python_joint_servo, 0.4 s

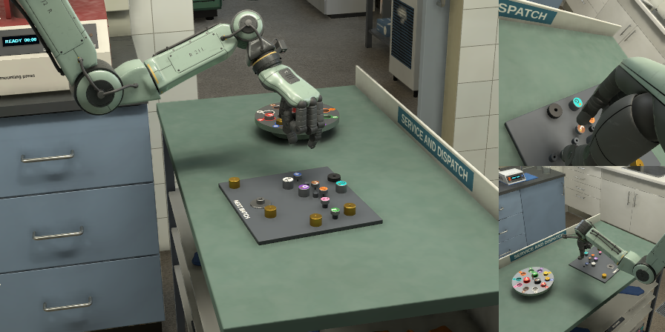R joints -3 16 94 -34 -89 55, 649 -79 983, 3 -4 -100, 52 -85 4, 17, tips 20 31 149, 20 81 150, 8 52 89, -13 48 79. Torso joints 788. Base. Camera 75 -1654 1640, 25 88 -39, 96 -29 -3
arm.servo_j([-0.050, 0.284, 1.643, -0.592, -1.551, 0.967])
arm.gripper.move(0.017)
arm.move_thumb(0.020, 0.031, 0.149)
arm.move_index(0.020, 0.081, 0.150)
arm.move_middle(0.008, 0.052, 0.089)
arm.move_ring(-0.013, 0.048, 0.079)
torso.move(0.788)
base.move(0.000, 0.000, 0.000)

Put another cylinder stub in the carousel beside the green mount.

arm.servo_j([0.025, 0.310, 1.564, -0.663, -1.627, 1.160])
arm.move_middle(0.008, 0.053, 0.089)
